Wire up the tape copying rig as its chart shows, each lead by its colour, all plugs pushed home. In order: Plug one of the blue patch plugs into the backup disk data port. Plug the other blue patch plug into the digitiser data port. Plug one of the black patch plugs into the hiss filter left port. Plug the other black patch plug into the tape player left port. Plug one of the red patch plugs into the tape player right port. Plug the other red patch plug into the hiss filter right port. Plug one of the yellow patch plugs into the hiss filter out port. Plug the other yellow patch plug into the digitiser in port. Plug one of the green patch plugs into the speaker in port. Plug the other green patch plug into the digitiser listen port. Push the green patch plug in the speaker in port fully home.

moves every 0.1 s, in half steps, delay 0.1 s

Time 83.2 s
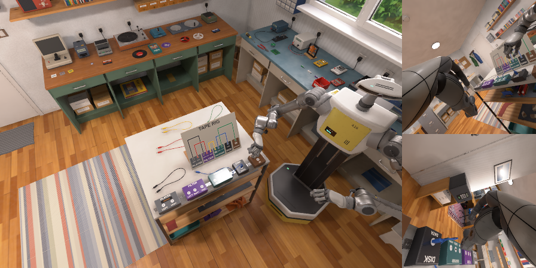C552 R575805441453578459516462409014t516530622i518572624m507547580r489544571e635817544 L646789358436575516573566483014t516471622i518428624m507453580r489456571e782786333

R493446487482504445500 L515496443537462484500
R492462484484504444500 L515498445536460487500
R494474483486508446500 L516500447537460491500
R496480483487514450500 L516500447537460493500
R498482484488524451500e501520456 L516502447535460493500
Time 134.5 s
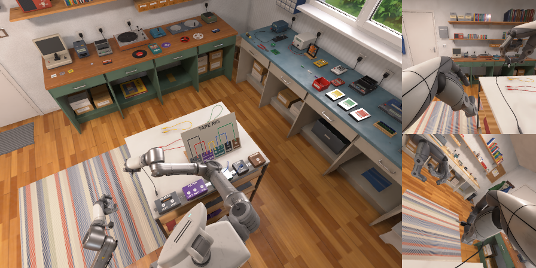C552 R398775392468593516406471480000t518540622i519561623m507549567r489546560e511781400 L378787352527571565564537433014t516471622i518428624m507453580r489456571e376790218

Rt499506498 B484434568
Rt499506498 B483432570
Rt499506498 B483431571
Rt499506498 B484432569
Rt499506498 B485436566
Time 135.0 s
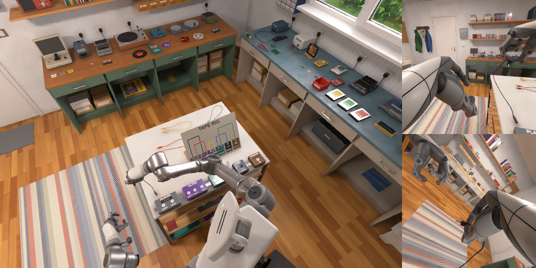C552 R404775376465593508413471460000t518540622i519561623m507549567r489546560e512781408 L393787333512571570578537449014t516471622i518428624m507453580r489456571e416790203

Rt499506498 B485441562
Rt499506498 B486447555
Rt499506498 B488454547
Rt499506498 B490464537
Rt499506498 B492474528
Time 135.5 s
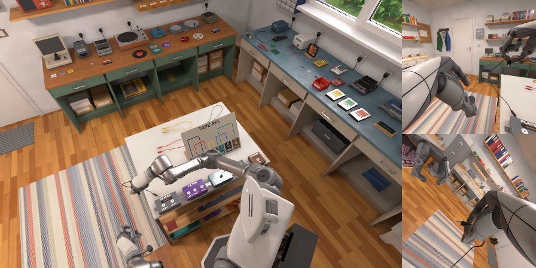C552 R412775363464593501424471442000t518540622i519561623m507549567r489546560e510781418 L411787319497571571587537467014t516471622i518428624m507453580r489456571e466790196

Rt499506498 B495484517
Rt499506498
Rt499506498
Rt499506498
Rt499506498
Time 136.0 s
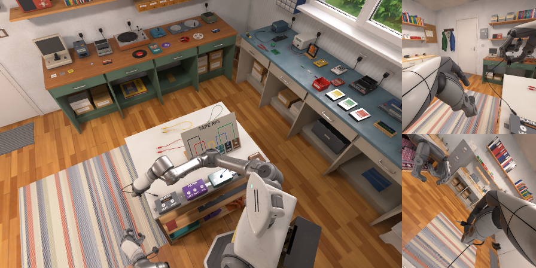C552 R413775361464593500425471440000t518540622i519561623m507549567r489546560e510781419 L413788317495571571588537469014t516471622i518428624m507453580r489456571e472790196

Rt499506498
Rt499506498
Rt499506498
Rt499506498
Rt499506498
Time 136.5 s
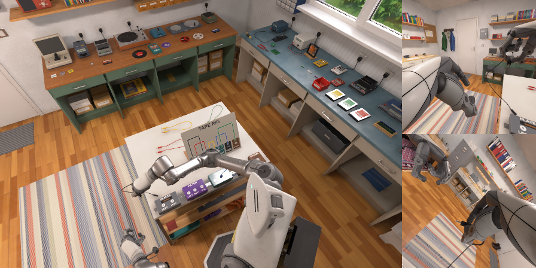C552 R413775362464593500425471440000t518540622i519561623m507549567r489546560e510781419 L413787317495571571588537469014t516471622i518428624m507453580r489456571e472790196

Rt499506498
Rt499506498
Rt499506498
R518506508503500505500t499506498 L510500506499504504500
R539520517509502510500t499506498 L515504511496508509500
R570536532519502518500t499507498i501494498m500500501 L527508518492512518500
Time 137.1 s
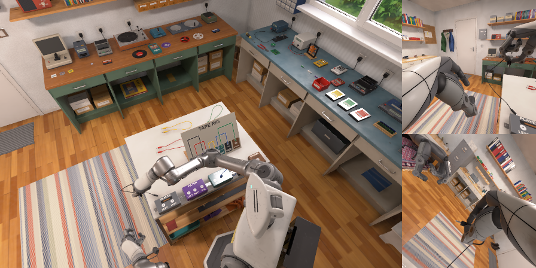C552 R415776362462593501426471440000t518540622i519561623m507549567r489546560e511782420 L414788318495571570586539467014t516471622i518428624m507453580r489456571e472790196

R593550543529504524500t499508497i501493497 L535510524488518526500
R604558544536506528500t499510496i502491496 L540512527487520530500
R601558543542508529500t499511496i502490495 L540512527489520530500
R594556538546510526500t499512495i502488494 L540514527489520530500
R587554536547510523500t499514494i502487493 L540516527489520530500
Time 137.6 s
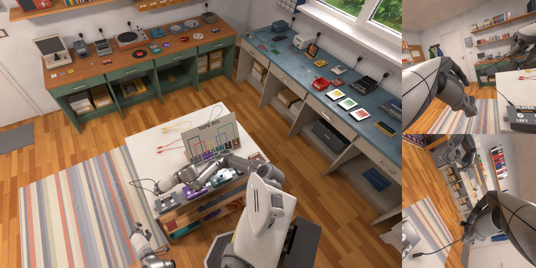C552 R439790375442575532429473434000t518540622i519561623m507549568r489546560e540801428 L423792324487576564567554449014t516471622i518428624m507453580r489456571e472792198

R583552535548512519500t500514494 L540516527491520531500
R581552533549514516500t500515494i503486493 L540516529491520531500
R583554535551516514500t500515494 L542516529491520531500
R586556538552516512500t500515494 L542514527491520531500
R586566540543514508500t500514494 L542516527491520531500
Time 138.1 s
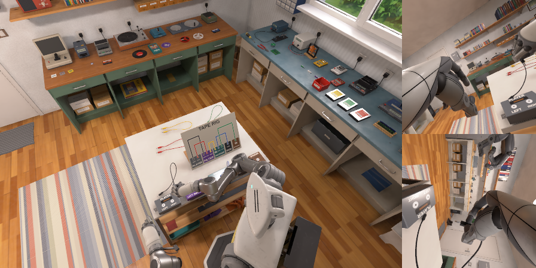C552 R460802385439544565424491435000t518541622i522560623m507549568r489546560e564811427 L433796331476576560539565434014t516471622i518428624m507453580r489456571e472795201

R582578539528510503500t500514494 L542516527492518533500
R561590530515506500500t500514494e598504498 L542516527494518533500
R533592516t500514494e566504492 L542516527494518533500
R512582505t500514494e538508486 L538518528494518533500
R502562501502500500500t500514494e522508488 L538518528496518532500
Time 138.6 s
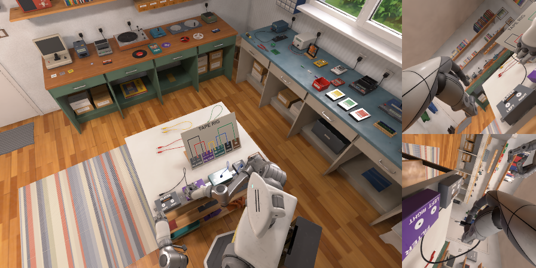C552 R473822392441534573421498438000t518541622i522560623m507549568r489546560e585813426 L442800337464571560511567427014t516471622i518428624m507453580r489456571e473799204

R502540500t501514494i500487493 L541518525496516534500
R502524500t500512495i499488494 L543518524496516534500
R502510501t500508497i499493496m500500499 L538516521497514530500
Rt500506498i499494497 L527510518500512523500
R502500500t500507497 L515506511499508513500
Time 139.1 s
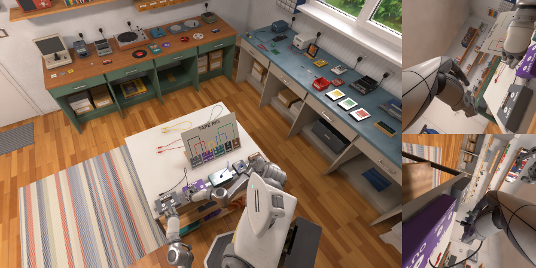C552 R473830392441534574421499438000t518540623i519561623m507549567r489546560e588814424 L451805344452561564481563425014t516471622i518428624m507453580r489456571e475805209

Rt500507497
Rt500507497 L504500499
Rt500507497
Rt500507497
R503502497500500502500t500507497
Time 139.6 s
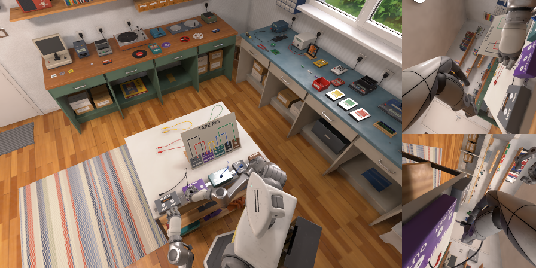C552 R473830392441534574421499438000t518540623i519561623m507549567r489546560e588814424 L452805345452560564478563425014t516471622i518428624m507453580r489456571e475805209

R502506493503500503500t500507498
R504512491503500505500t500507498m500500501
R505514488504500507500t500507498
R504510493503500505500t500507497
R503506497t500507497
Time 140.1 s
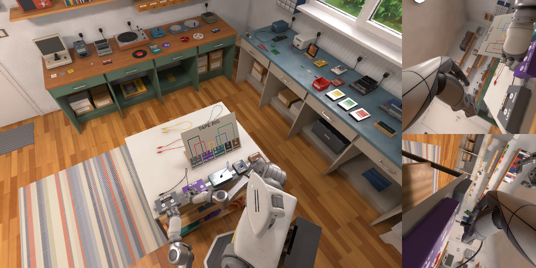C552 R473832390440529575421497438000t518540623i519561623m507549568r489546560e590816421 L452805345452560564478563425014t516471622i518428624m507453580r489456571e475805209

R502504500t500507497
R502506500t500507497
R502506500t500507497
R502506500t500507498
R502504500t499507498
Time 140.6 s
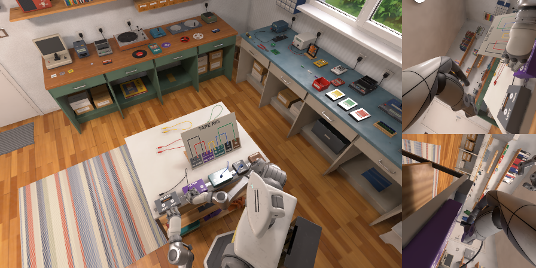C552 R473834390440529575422497438000t518540623i519561623m507549568r489546560e590816421 L452805345452560564478563425014t516471622i518428624m507453580r489456571e475805209

R502504500t499507498 L502498500
Rt500507497
Rt500509496i502492496
Rt500510496i502491495
Rt500512495i502489494
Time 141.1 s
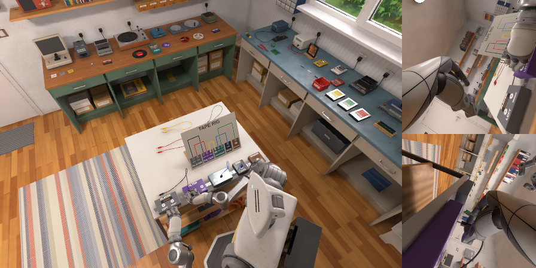C552 R473835390440529575422497438000t518540622i520561623m507549568r489546560e590817421 L452805345452560564478563425014t516471622i518428624m507453580r489456571e475805209

Rt500514494i502487493
Rt502521490i504481488
Rt502525488i505478485
Rt502525488i505477485
Rt502525488
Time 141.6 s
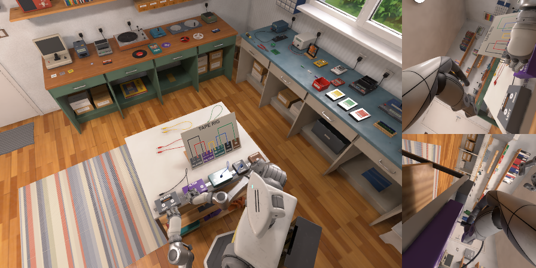C552 R473835390440529575422497438000t518540623i519560623m507549568r489546560e590817421 L452805345452560564478563425014t516471622i518428624m507453580r489456571e475805209

R502502500t502525488
R502506500t502525488
R502508501t502525488
R500510502t502525488
R500508500t502525488
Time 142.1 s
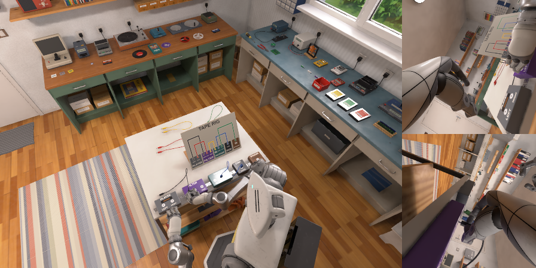C552 R473835390440529575422497438000t518541623i519561623m507549568r489546560e591817420 L452805345452560564478563425014t516471622i518428624m507453580r489456571e475805209

R502510500t502525488
R502512500t502525487
R502514500t502525487
R502514500t502525488
R502516500t502525488
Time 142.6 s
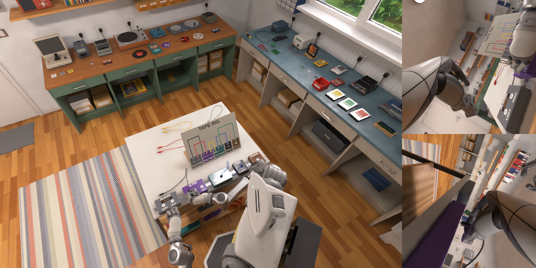C552 R473836390440528575422497438000t518541623i519560623m507549568r489546560e591817420 L452805345452560564478563425014t516471622i518428624m507453580r489456571e475804209

R502516500t503525487
Rt503525487
Rt503525487
Rt503525487
Rt503525487
R502508500t503525487
R502504500t503525487
R502500500t503525487
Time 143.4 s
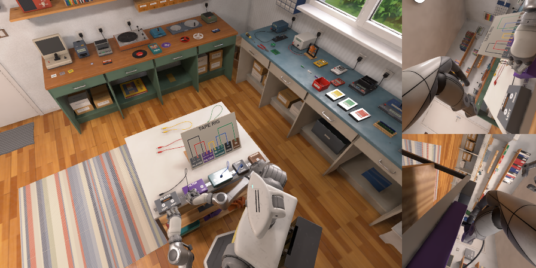C552 R473837390440529575422497438000t518541623i519560623m507549568r489546560e591817420 L452805345452560564478563425014t516471622i518428624m507453580r489456571e475805209

R502498500t503525487
Rt503525487
R502498500t503524488i505478486
Rt502519491i503483490m500500499r500501499
Rt501513494i502488494
Rt501511495i502490495
Rt500505498i500495498
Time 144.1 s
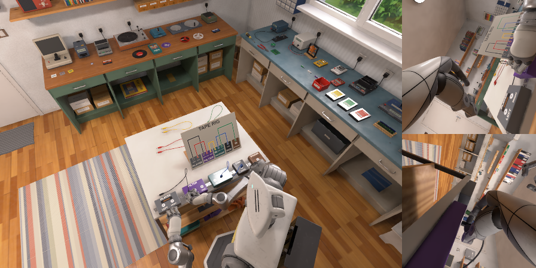C552 R473837390440529575422497438000t518541623i519561623m507549567r489547559e591817420 L452805345452560564478563425014t516471622i518428624m507453580r489456571e475804209

Rt500501500i500499500m500500501r500499501 L502498500
Rt500499500i500501500
R502498500
Rt500499500i500501500
Rt500498500i500502500
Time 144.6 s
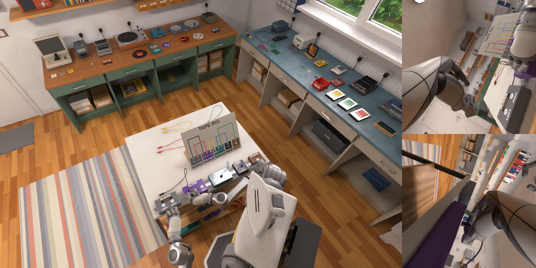C552 R473837390440529575422497438000t518539623i519562624m507549568r489546560e591817420 L452805345452560564478563425014t516471622i518428624m507453580r489456571e475804209

Rt499494500i499506500m500499502r500499502
Rt499491499i499510499m500499506r500498505
Ri499508500m500498508r500499506
Rm500499508r500499506
Rm500500506r500499506
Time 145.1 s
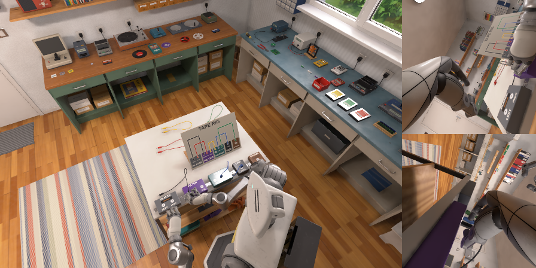C552 R473837390440529575422497438013t516530622i518572624m507547576r489545566e591817420 L452805345452560564478563425014t516471622i518428624m507453580r489456571e475804209

hold
R513492486m500500502e500502498 L495494495496500493500
R527482467r500500501e505506488 L483488488492502484500
R519458444489496499500m500500501r500500501e495512481 L466482480486504468500
R496432427475492498500e468518479 L454476472479506458500
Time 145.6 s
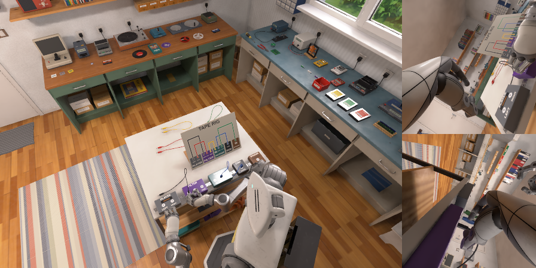C552 R476833383439531573422496437014t516529622i518572624m507547580r489543571e591818418 L448804343461569561485561422014t516471622i518428624m507453580r489456571e466795206

R465420433464488495500e435514489 L446470466475502451500
R439422453455484493500e413500507 L441468463477494448500
R433434478450484490500e414482528 L441468463481486449500
R441448496449484486500 L443468463485478450500
R451460508450486482500 L450470463493470454500
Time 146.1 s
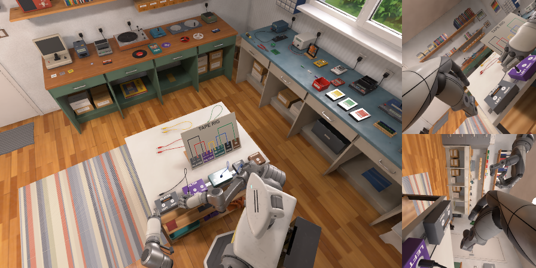C552 R462817372436560547429476434014t516529622i518572624m507547580r489543571e573817421 L434797333494588546516547413014t516471622i518428624m507453580r489456571e449757201

R452466516450486480500 L452474465500462459500
R453472520451488477500 L456478464507458463500
R455476526452490473500 L459480467513456468500
R456482532455492470500 L463484468516454473500
R458486537457492468500 L466484471521454476500e543568481
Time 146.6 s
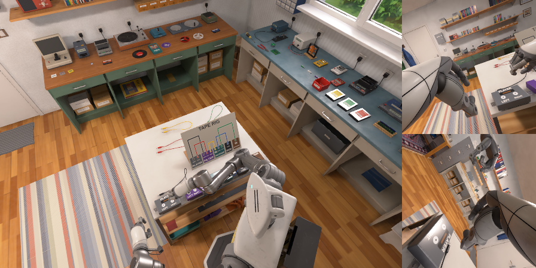C552 R451812375448584513429465439014t516529622i518572624m507547580r489543571e562805434 L424792325506586551556540427014t516471622i518428624m507453580r489456571e453755195

R458492539460494463500 L468484471523452478500e546580486
R456498540461496460500 L468486473526452479500e549592492
R454506540465498457500 L473490476523458484500
R452514541468500454500 L481492480520468489500
R450528539471504452500 L490494486513480495500
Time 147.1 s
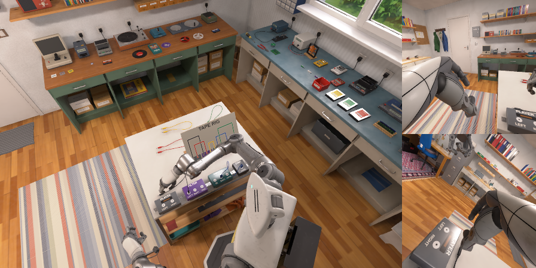C552 R441813382480596481420472446014t516529622i518572624m507547580r489543571e550782447 L415788318498573568585537463014t516471622i518428624m507453580r489456571e465773191

R447544536475504451500
R451564527483504455500
R456580515489504464500
R471574507494504475500 L502498501
R484548504499504486500
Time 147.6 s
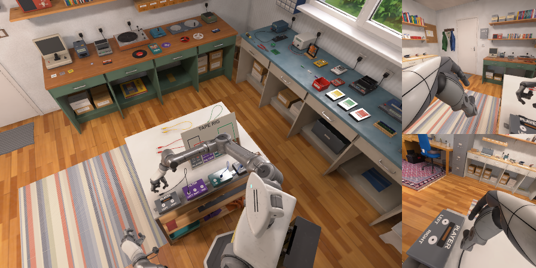C552 R429830389518591463412497452014t516529622i518572624m507547580r489543571e527776439 L413788317495570571588537470014t516471622i518428624m507453580r489456571e469779192

R495522503500502494500
R500506502
hold
hold
hold
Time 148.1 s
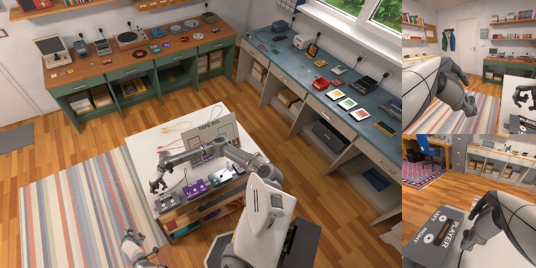C552 R428833389520591463412500453014t516529622i518572624m507547580r489543571e525777437 L414787317495570571588537470014t516471622i518428624m507453580r489456571e469779192

hold
L504498501
L505498503
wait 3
R504504499t500502500i500497500
R505512497t501505500i500494500
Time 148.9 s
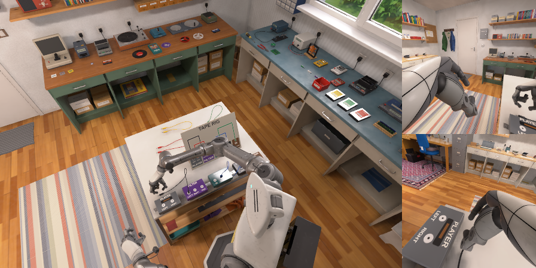C552 R428833389520591463412500453014t516529622i518572624m507547580r489543571e525777437 L414787317495570571588537470014t516471622i518428624m507453580r489456571e468779192

R507520494t502508500i501491500
R507526494t501504500i501495500
R508528492t501504501i501495500
R508530492t501504501i500497500
R507530494t500505498i500494497m500500499r500500499
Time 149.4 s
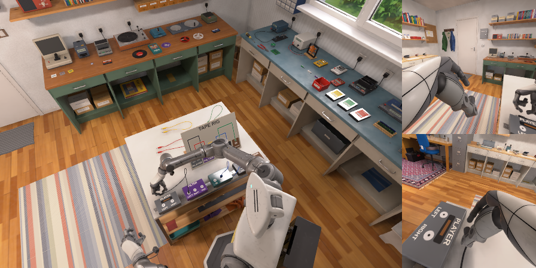C552 R429839388520591463412500453004t517536622i519565624m507547580r489543571e525780435 L414787317495570571588537470014t516471622i518428624m507453580r489456571e468779192

R506530499t500501500i500498500m500500501r501500500
R504530499t500501500r500500501
R502528501m500500501r500500501
R498524507
R496516516
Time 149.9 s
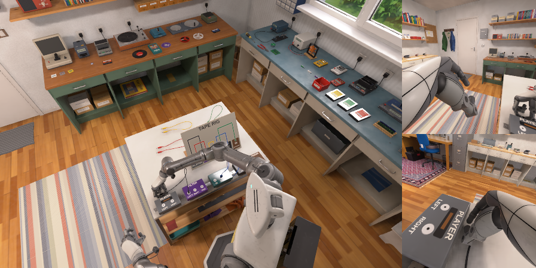C552 R429848387520591463412500453000t518540622i519562624m507547580r489543572e525784432 L414787317495570571588537470014t516471622i518428624m507453580r489456571e468779192

R491508523
R488500528
R486498528
R488498528
R489498530
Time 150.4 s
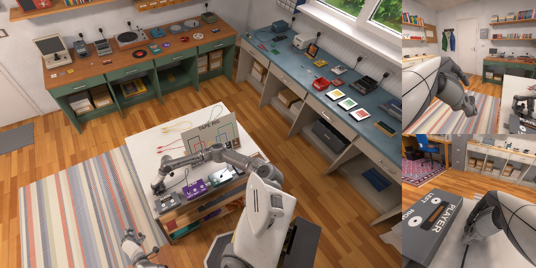C552 R426850392520591463412500453000t518540622i519562624m507547580r489543572e523784430 L414787317495570571588537470014t516471622i518428624m507453580r489456571e468779192

R489498530
R491498523
R494498516
R498498509
hold
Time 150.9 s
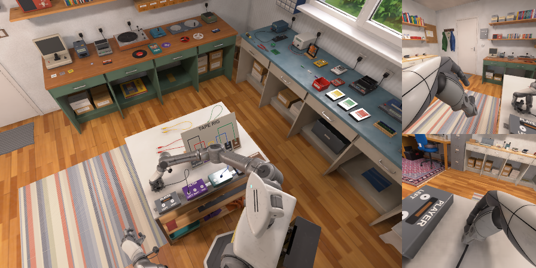C552 R423850399520591463412500453000t518540622i519562624m507547580r489543572e519782428 L414787317495570571588537470014t516471622i518428624m507453580r489456571e468779192

hold
hold
hold
R506480499500502500500t499497500i499503500e500488510
R507462496500508500500t499492500i499506500
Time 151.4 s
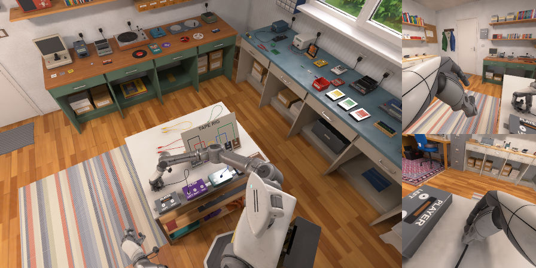C552 R423850399520591463412500453000t518540622i519562624m507547580r489543572e519782428 L414787317495570571588537470014t516471622i518428624m507453580r489456571e468779192

R511452501500526500500t499490500i499509500
R516454508498544499500t499492500i499508500
R519460512496554499500
R519470510496554501500
R516478508496554501500
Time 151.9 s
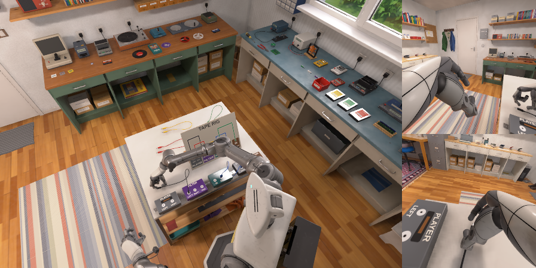C552 R425839400510590459402501478013t516530622i518572624m507547580r489543572e530779439 L414787317495570571588537470014t516471622i518428624m507453580r489456571e468779192

R516484508496556501500
R516488508496556501500
R519492510497556503500
R516496508497556503500
R516500508497556503500
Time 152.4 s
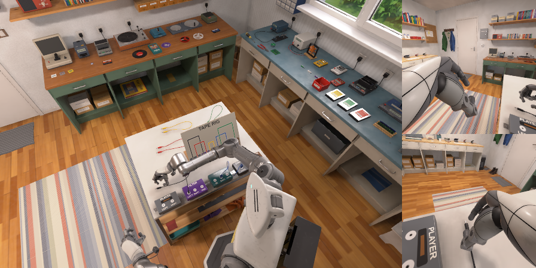C552 R428835402488589456404500527014t516529622i518572624m507547580r489543572e545789441 L414787317495570571588537470014t516471622i518428624m507453580r489456571e468779192

R515504509499556502500
R516508508498556500500
R516510508498556500500
R516512506499556502500e501554440
R518516506500558502500e494550435
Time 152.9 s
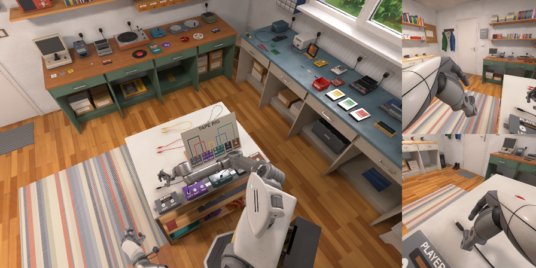C552 R431836405465587466431500573014t516529622i518572624m507547580r489543572e551809426 L414787317495570571588537470014t516471622i518428624m507453580r489456571e468779192

R516516504500556502500e488544435
R513514503500546500500
R511512501500534500500
R507506502
hold
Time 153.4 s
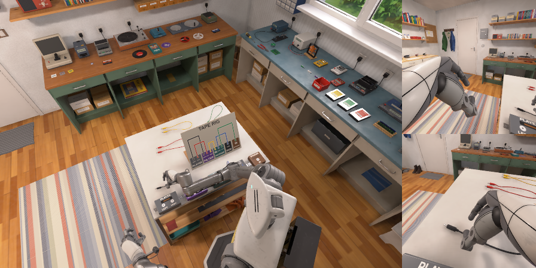C552 R433838406453586482465500594014t516529622i518572624m507547580r489543572e550816414 L414788317495570571588537470014t516471622i518428624m507453580r489456571e468779192

R502502501502502500500
hold
hold
R486506493500502498500
R470514487
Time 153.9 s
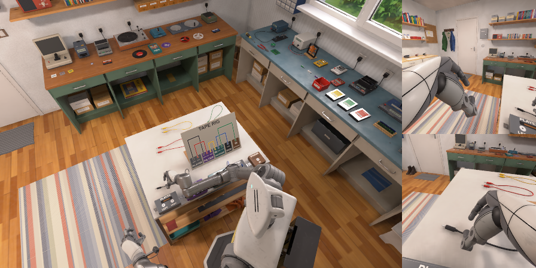C552 R433839406453587483466499594014t516529622i518572624m507547580r489543572e548816413 L414787317495570571588537470014t516471622i518428624m507453580r489456571e468779192

R458524480500504500500
R458528480500506500500
R469530485
R484526492e483498488
R496522499500502502500e495500495
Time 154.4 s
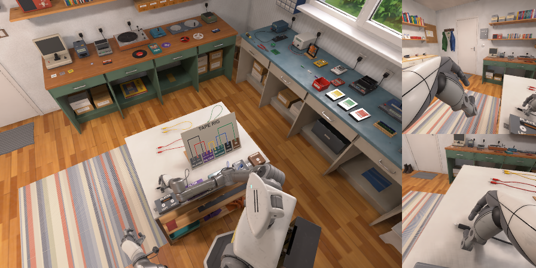C552 R423846402453587485469500595014t516529622i518572624m507547580r489543572e540816406 L414788317495570571588537470014t516471622i518428624m507453580r489456571e468779192

R500518500
R502514500
R502508500
R504506501
hold
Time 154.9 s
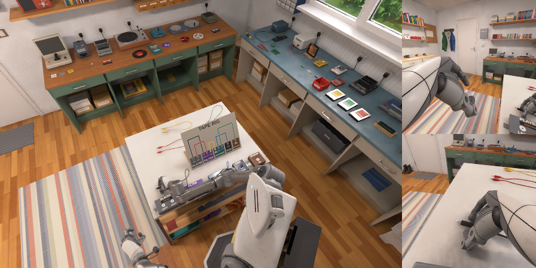C552 R422850402452587485470500595014t516530622i518572624m507547580r489543572e540817405 L414787317495570571588537470014t516471622i518428624m507453580r489456571e468779192

Rt500499500
hold
Rt500501500i500498500
Rt500504500i500495500
hold
Ri500495500
Rt500503501i500496501
Rt500503501i500496501
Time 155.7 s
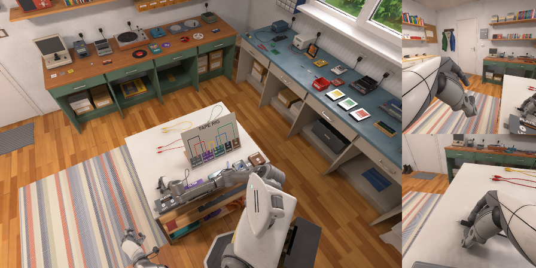C552 R423850402452587485470500595007t517533621i518567623m507547580r489543572e540817405 L414787317495570571588537470014t516471622i518428624m507453580r489456571e468779192

Rt500504501i500496501
Rt501504500i501495500
Rt501504500i501495500
Rt500500501i500499500
Rt500505499i500496498m500500499r500500498
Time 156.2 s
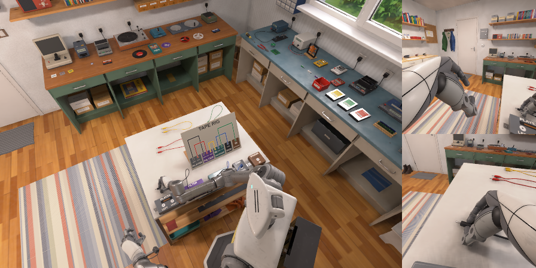C552 R423850402452587485470500595001t517537622i519561624m507547580r489543572e540817405 L414787317495570571588537470014t516471622i518428624m507453580r489456571e468779192

Rt501510497i502491495m500500497r500500497
Rt501514495i502487493m500500496r500500497
R502500501t501513495r500500497
R502496501t501513495m500500497r500500497
R502488501t501513495m500500497r500500497
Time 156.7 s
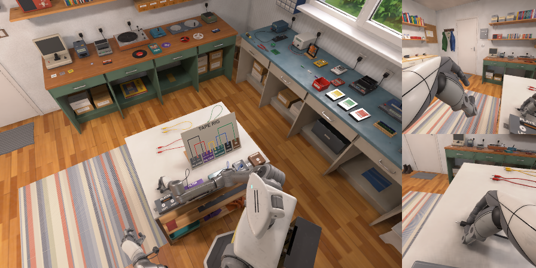C552 R423850402453587485470500595000t518539622i519560623m507547576r489544568e540817405 L414788317495570571588537470014t516471622i518428624m507453580r489456571e468779192

R502478501t501509497i502492496m500500497r500500497
R502468501t500505498i501495498m500500497r500501497
R502464500m500500497r500501497
R502464500t500505498m500500497r500501497
R502466500m500500497r500501497e490490511
